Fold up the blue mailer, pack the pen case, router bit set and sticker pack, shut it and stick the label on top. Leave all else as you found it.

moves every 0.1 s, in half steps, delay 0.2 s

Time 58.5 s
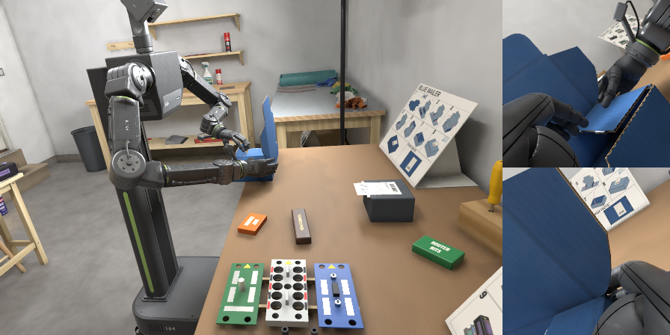C521 R498602526522520595597507476078t513493603i518579606m503590605r490590602l477588586e401573459 L474601552539584463440554559075t513505605i518417606m503417605r490417603l476417588e451569658

L484516420498504498500e513536423
Ri499500500 L489530443
L493538467
Rt494502500i500501500 L496534486
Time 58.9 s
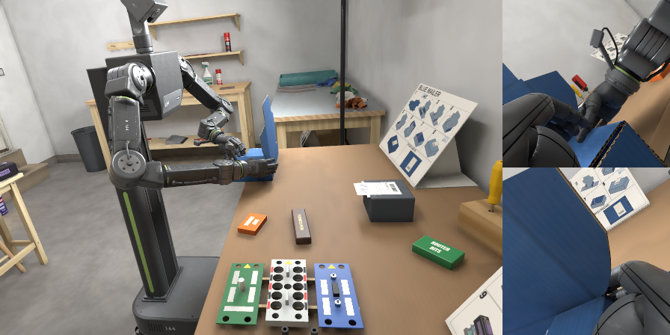C521 R498602526522520595597507476079t513493603i518581606m503590605r490590602l477588586e401573459 L471602537539582458445557561075t513505605i518417606m503417605r490417603l476417588e453574647

hold
hold
Li500502500
Ri500500499 Lm501502501
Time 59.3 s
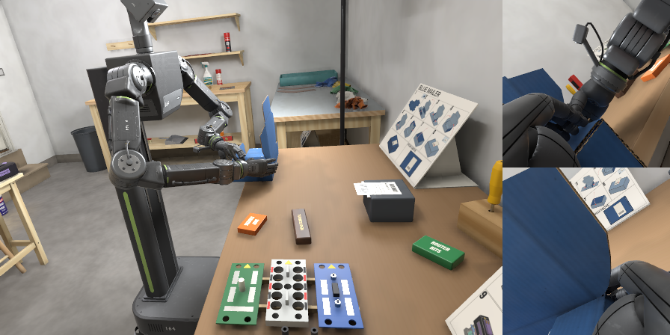C521 R498602526522520595597507476080t512493603i518583606m503590605r490590602l477588586e401573459 L470607534539582457445558560076t513505605i518415605m503416605r490417603l476417588e452578642

Rt496501499
Li500503500
Rt497501499
Rt497501500i500499501
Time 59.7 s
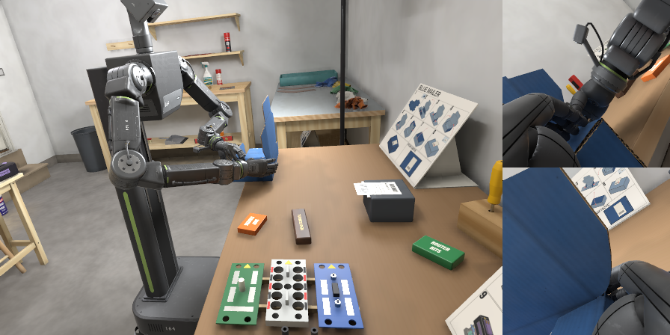C521 R498602526522520595597507476080t511494603i518583605m503590605r490590602l477588586e401573459 L470607534539582457445558560076t513505605i518416605m503416605r490417603l476417588e452578642

Rt498501500i500498501
R498498488i499497501 Li500503501m501503500
R499492466t498504501i499494501m500496500r500498500l500498501
R494492446495498497500t498503501i499494501m500498500l500499501
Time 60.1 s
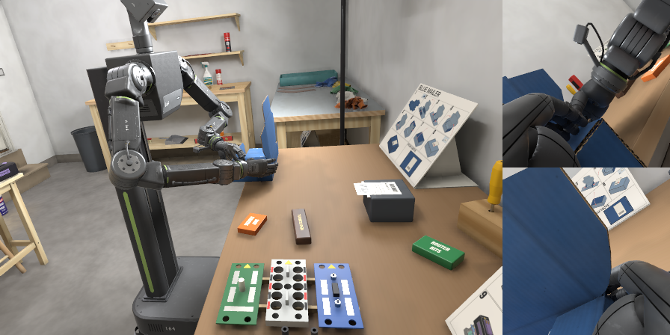C521 R498602526522520595597507476080t512493603i518583606m503590605r490590602l477588586e401573459 L470607534539581457445558560076t513505605i518416605m503416605r490417603l476417588e452578642

R488494437491492491500t498504502i500495502m500495500r500496500l500497502 Li499503501m501504501
R481498438486486486500t499504501m500498500l500498501
R476500447483482480500t499503501m500497500r500497500l500498501e475498498 Li499503501
R468500464480478477500t501499500i501501499 Li499504501
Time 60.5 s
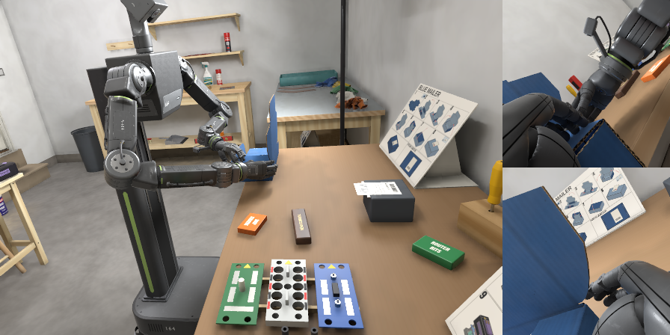C521 R497601517520523595598504478073t511497604i517578607m503586605r490587602l477585587e398572458 L470607534539581457445558560076t513505605i518416605m504415605r490416602l476417588e452578642

R461498486478476475500t502498500i501507498r500499500l500502499 Lm500505501
R458496500476474473500r500498500l500499501
R455496509476474473500t501505501i500508498m500498500r500498500l500498501 Lm500506501
R463494512476472473500t501500500i500507498r500498500l500499500
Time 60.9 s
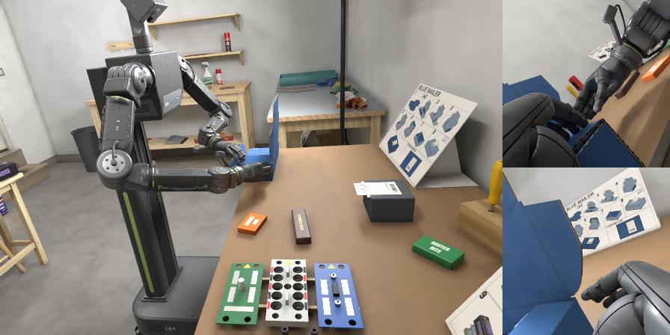C521 R491601511512533594599488492071t512497605i517577607m503584605r490585602l477585587e394572457 L470607534539581457445558560076t513505605i517417605m504415605r490416602l476417588e452578642

R477494512476472473500i500503498m500498500r500498500l500498501 Li500504500m500506500
R489494510474472474500t500498499l500499500
R494494511474472474500t500500499m500498500l500498501 Lm500506500
R494492511474472474500t500501500i500503498r500499500l500500501
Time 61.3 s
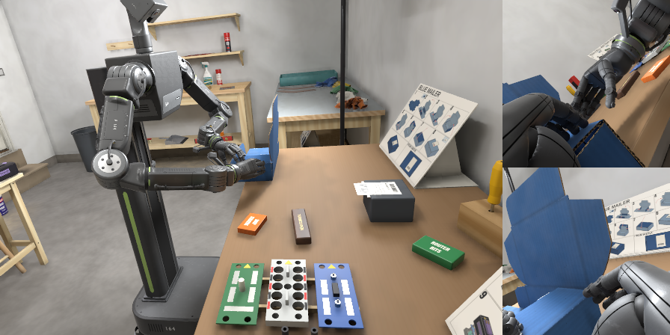C521 R485601513503545589595472511070t513498605i517580607m503582605r490582602l477583588e392571457 L470606534539581457445558560075t513505605i518417605m504416605r490416602l476417588e452578642

R494492511476472473500t500501500m500498500r500498500l500499501 Lm500506501
R493490509476474473500t500504500i500507498l500498501
R494492511476474473500t500512500i500502499m500497500r500498500
R494492511474474474500t500501500i500503498m500499500 Li500502501
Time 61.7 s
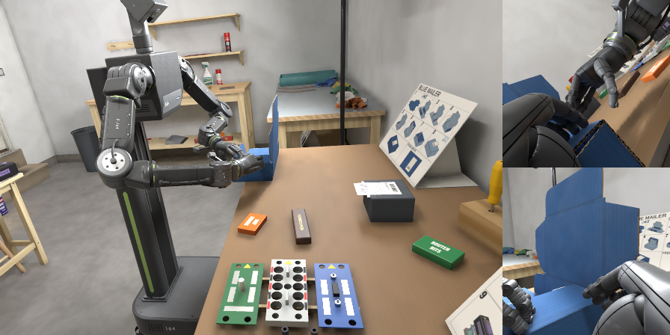C521 R484600514497559581586460531068t513499604i517579607m503580605r490580602l477581589e395570456 L470607534539581457445558560075t513505605i518418605m504416605r490416602l476417588e452578642

R496494513474472474500t500498500i500501499m500499500l500499501e525488490 Lm500507501
R500494512474472474500t500496500i501500498r500499500
R504494512476472473500m500499500
R506494513476474473500i500502498r500499500l499500500
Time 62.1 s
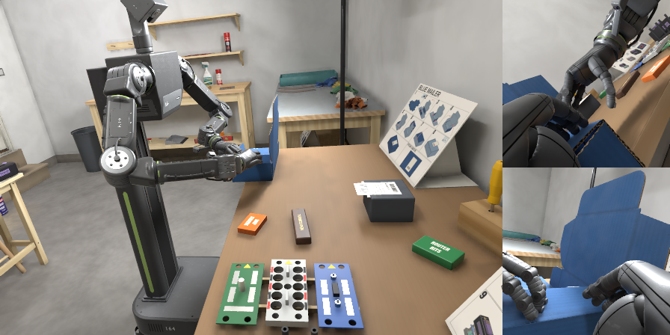C521 R484600515496571570572454551064t513502605i517579607m503578605r490579602l477579590e399569455 L470606534539581457445558560075t513505605i518417605m504416605r490416602l476417588e452578642

R504494514476474473500t500501500i500499499m500498500r500498500
R504496516474474474500t500504500i500499500l499500500
R504496514474472474500t500510500i500496501m500497500r500498500l501500500
R506496515476472473500t500501500i500499500m500499500l500501500
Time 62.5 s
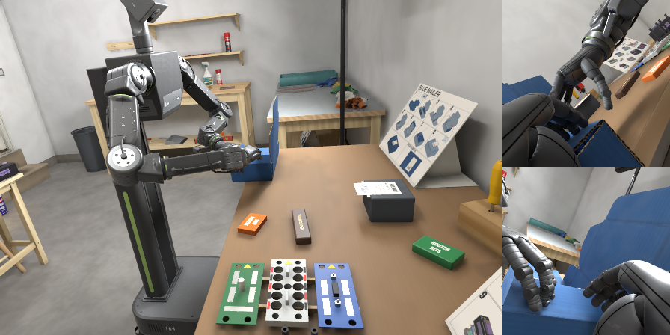C521 R485599517498581559555452569063t513502605i518579605m503577605r490577602l477577591e404568455 L470606534539581457445558560075t513505605i518417605m504416605r490416602l476417588e452578642

R506494513476472473500l500499500 Li499502501m499508501
R504496516476474473500t500498500i500502500m500499500r500499500l499500500
R504496516476476473500i500500499l500499500
R510504525481482481500t500502500i500495500m500497500r500496500l500499500 Li500503500
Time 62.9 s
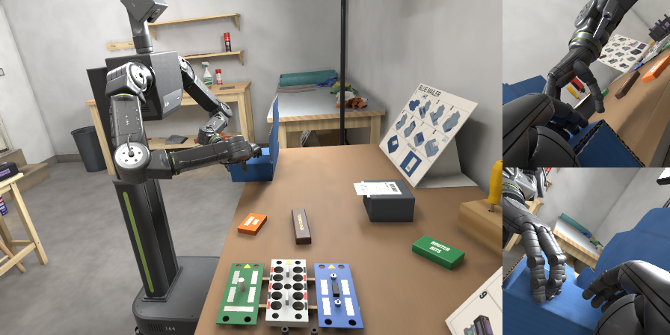C521 R486599519503589546534456583058t513505605i518577605m503575605r490576602l477575592e409567455 L470606534539581457445558560076t513505605i517417606m503416605r490416602l476417588e452578642

R518512536490488489500t500502500i500495500m500497500 Lm500508500
R520522539t500499500i500499500m500499500r500496500l499500499
R520528537t500509500i500495500m500498500l499501499 Lm501508500
R512524526t500502500i500497500m500498500l499502499
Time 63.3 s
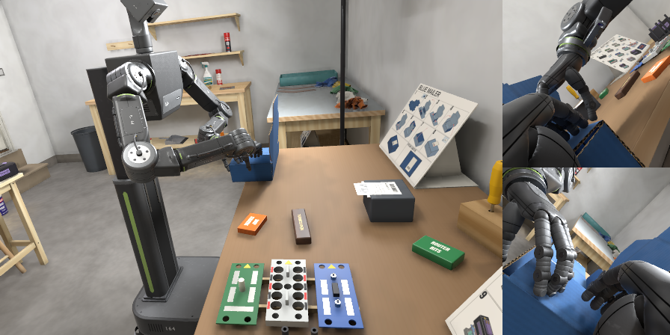C521 R488601523508592537521462590054t513507605i518573605m503572605r490572602l478571593e414568457 L470606534539581457446558560075t513505605i517418605m503417605r490416602l476417588e452578642

Rt500507500i500495500m500497500
Rt500498500i500499500m500499500
R498502502
Rt500497500i500501500
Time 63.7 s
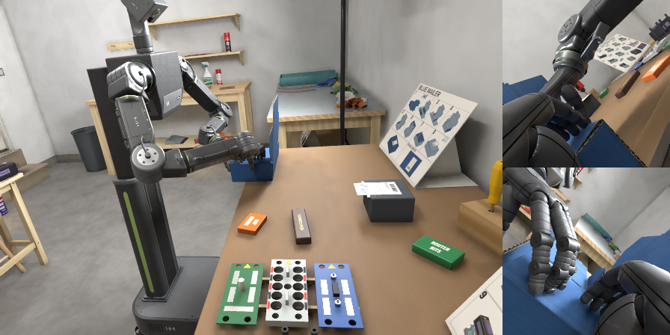C521 R491604527508592538520462590046t513511605i518570605m503571605r490571602l478570593e417571461 L470607534539581457445558560075t513505605i517417605m503417605r490416602l476417588e452578642

Rm500499501 Li501502501m501507501
Rt500499500 L498502502502500502500
L499484508512498510500i501502500
R498502500498500500500t500501500i500499500r500498500l499504499 L500462516521496521500t500501500i500501500m501505501r500499500l500499499
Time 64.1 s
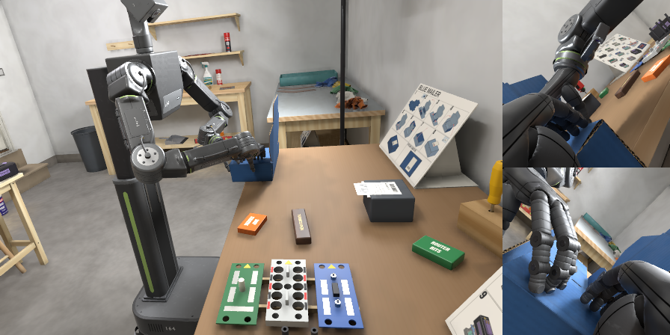C521 R491604527508592537520462590049t513508605i518570605m503570605r490571602l478570593e417571461 L470607534539581457445558560075t513505605i518417605m503417605r490416602l476417588e452578642

R498508502486498502500t500503500i500498500m500499500r500494500l499499499 L507454531531494530500e552460496
R499518504473494506500t500508499i500496500m500497499l499496499 L511462545531490532500i500498500m500496500e551454502
R499528506463492508500 L517476556531488534500t500501500i500497500m499493499r500498500l500497498
R501536506459490508500 L521482560531486534500r500499500
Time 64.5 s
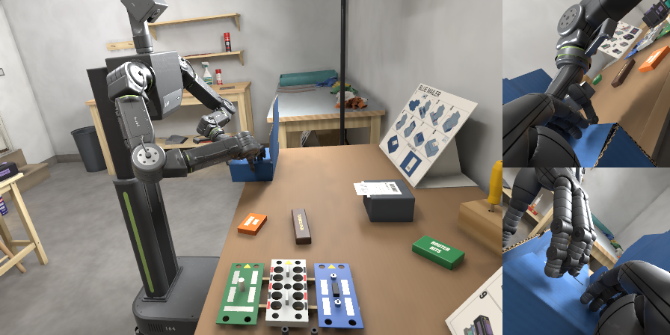C521 R491605527508594534520465592047t513510605i518569605m503570605r490567602l477569593e417571461 L471601538530590468437543565073t513506605i518418606m504422606r490416603l477418589e456575642

R499534504464490505500t500505500i500495500m500496500r500499500l500497499 L521484561532484536500t500502499i500497499m500494499r500498500l499496498
R500526502472492504500t500505500 L523484561531484534500l499496498e534458511
R498518498480494503500i500495500r500498500 L523484561529484534500t500503499i500498499m500497500r500497500l499496498e558420511
R498512498484496502500t500506499i500495499m500497500r500499500l500497500 L523486559529484534500t500501500i499500500m500499500r500500499l500498499e572392509
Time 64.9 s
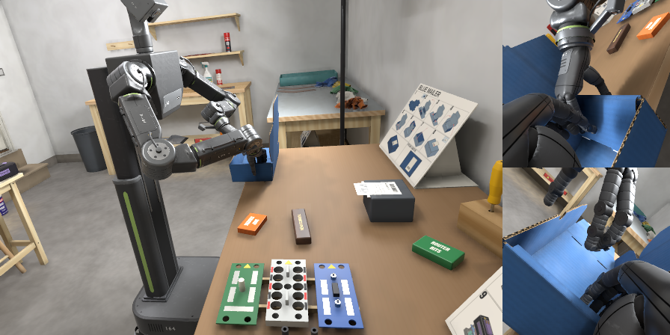C521 R491611527502599513515487598038t513515604i518566605m503566605r490565602l477564592e424569462 L474599548512599487425517564080t513507604i518414605m503414605r490414603l477417588e463567644

R497510496486496502500t501507499i500495499m500496500 L520500554527484528500t500502500i500498500m500498500r500498500l500497498e563396505
R497508496486496502500t501507499i500494499m500496500r500499500l500497500 L514520542522488523500t500499501i500500501m500501500r500501500l500499500e539428504
R497506496t501508499i500494500m500496500 L504546528514492514500t500501500i500498500m500498500r500498500l500498499e520462501
R497502496t500508499i500494500m500497500l500498500 L498568516e507488495
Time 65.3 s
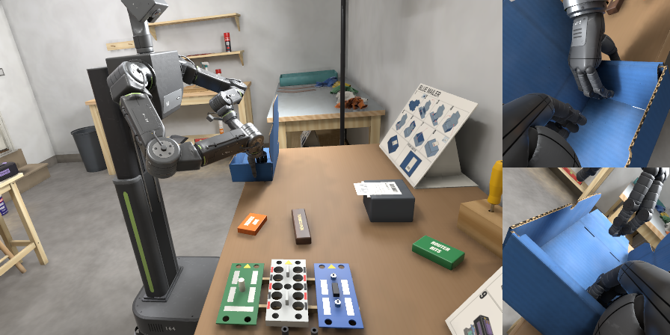C521 R491613526500600503513497599030t513520604i518562604m503562605r490564602l477561592e427568463 L477598559493600504419492558081t513509604i518412605m504412605r490412602l477415587e473552646

R497500496498498500500t500510498i500494500m500496500r500498500l500497500 L493576507r500498500e499510492
R497498496t500511498i500493499m500496500l500497500 L490574503t500501500e491524493
R497498496t501512497i500492498m500496499l500497500 L490564501e487530496
R497498494t501512497i500490498m500495499r500498500l500497500 L490554503t500499501i500502501m500501500r500501500l500501501e488526498
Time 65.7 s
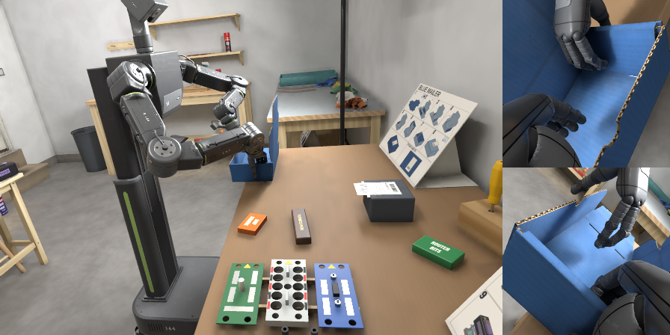C521 R490614525500600499511501599021t513524603i518558605m503558605r490562602l477558592e428568463 L477609561489599508418486555081t513510603i518411604m503411605r490410602l477413586e475549645

R497498494t501513496i500489497m500494498l500497500 L494536503m500502500r500502500
R497496494500498500500t501514496i499488497r500498500 L498522500t500499500i500504501r500501500
R497496494t501515495i499487496m500493498r500498499l500498500 L500520500t500494502m500504502r500506500l500504502
R499496492t502516495i499486496m501492498r500497499 L502518500t500489503i500504501m500504502r500507500l500505502
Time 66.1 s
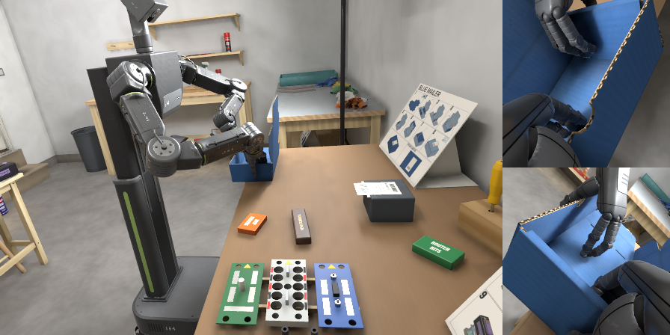C521 R490613524500600499511501599018t513526603i518558605m503557605r490560602l477554592e428567463 L476616561491599507418488556081t513509604i518413605m503411604r490412602l477414587e473553644

Rt502516494i500485496 L502518500
Rt502517493i500484495m501491497l500499500 L504518497
Rt502518493i500484495m500491497l499498500 L504518497
Rt502518493i500484495m500491497r500499500 L504518497
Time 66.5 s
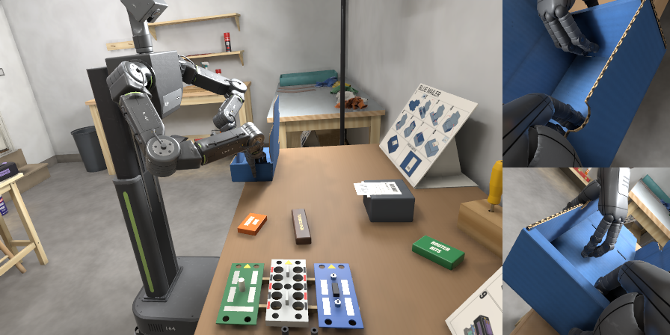C521 R490613524500600499510501599014t513529603i517556605m504556605r490557601l477553592e427567462 L477617561492599506418490556073t513501606i518416606m503414604r490418602l477419589e473553644

Rt502519492i500485495l500498500
Rt503521491i499485495m500492498r500499500l500498500 Lt500497500i500501500m500501501r500502500l500500501
Rt503522490i499485495m500493498r500498500l500498500
Rt504523489i499485494m500493497l500498500
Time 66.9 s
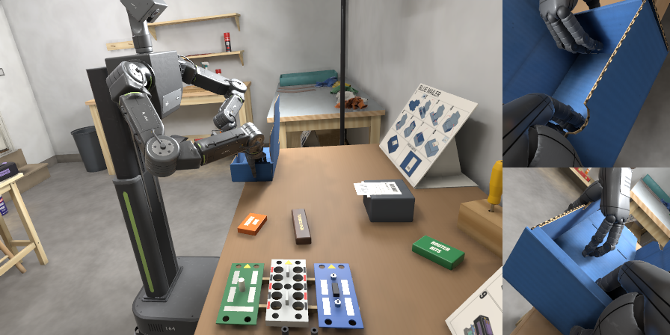C521 R490613523500600499510501599007t512531603i518551604m503551604r490556601l477551592e427567462 L477617560492600505418491556069t513499606i517418606m503417604r490419602l477419589e473553644

Rt504524488i500485494m501493497l500498500
Rt504525487i500484493m501492497r500498500l500498500 Lt500497500i501501500m501501501r500501500l500502501
Rt504527486i500483493l500498500
Rt504528485i499482492m500491496r500498500
Rt504529484r500498500l500498500
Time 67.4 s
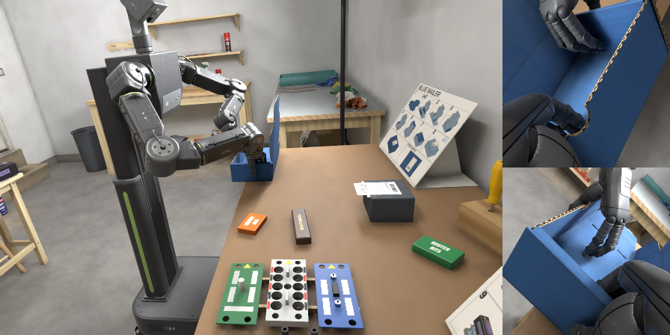C521 R490613523500600499510501599004t513532603i518549604m504549604r490554601l477548592e427567462 L477617560492600505418491556065t513496606i517419606m503418605r490421602l477420590e473553644

hold
Ri501482492r500498500l501497499
hold
R502502500
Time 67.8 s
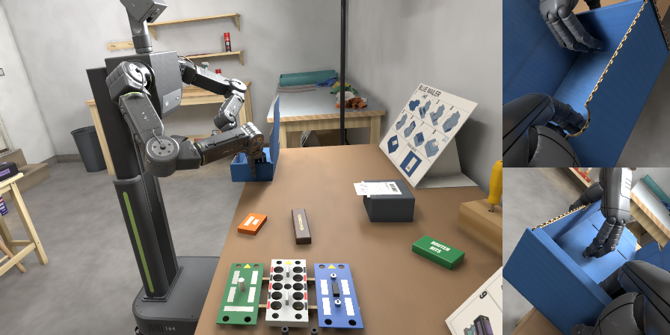C521 R490613523500600499510501599003t512532603i515548604m503548604r490551601l476547592e427567462 L478617560492600505417491556064t513496606i517419606m503418605r490421602l477421590e473553644

R502508500t506530483i503482492r500498500
R502512500
R500518500 Lt500498500i500502500m501501501r500502500l500501500
R500524500500500500500r500498499l500498500
R498528500
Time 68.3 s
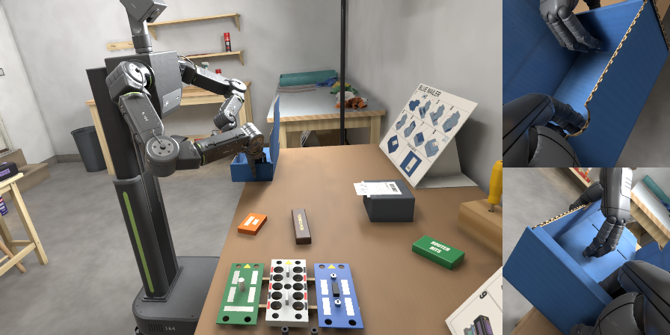C521 R490614523500600500510500599003t513532603i517548605m503548604r490549601l477546592e427567463 L477617560492600506417490556064t513496606i517419606m503418604r490421602l477421590e473553644

R498534500 Li501503501m501502501
R498538500
R500536500
hold
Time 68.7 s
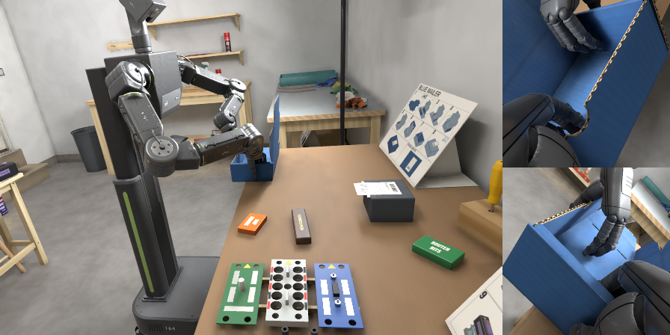C521 R490614523501600500510500599003t513532603i518548604m503547603r490548600l477546592e427568463 L477617560492600506417490556063t513494606i517419606m503418604r490423602l477422590e473553644

Rt504531482i499484492l500500499
R498526498
hold
Ri503484493l501498500
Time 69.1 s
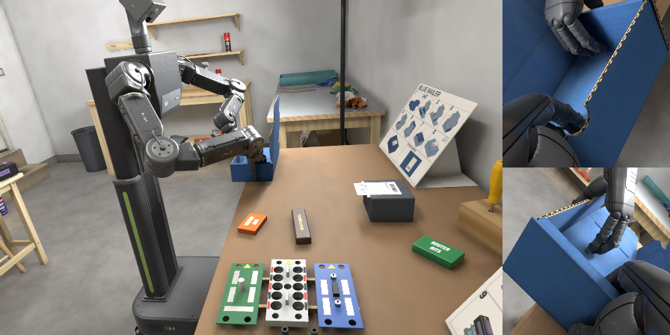C521 R490616523501600500510500599003t514532603i517547604m503547603r490548600l476546592e427568463 L477617560492600506417490555063t513494606i517419606m503418604r490423602l477422590e473553644

R498524500497500490500
R496524501494500477500
R494524501493500467500
R494526499494500462500
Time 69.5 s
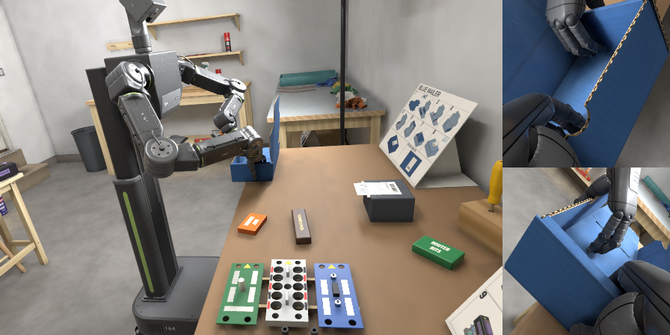C521 R490616523505600499510500600003t513532603i515547604m503547603r490548600l476546592e427568463 L477617560492600506417490555063t513494606i517419606m503418604r490423602l477422590e473553644

R494526501494500462500
R494526501492502461500
R494524501492502461500
R494524501492500461500
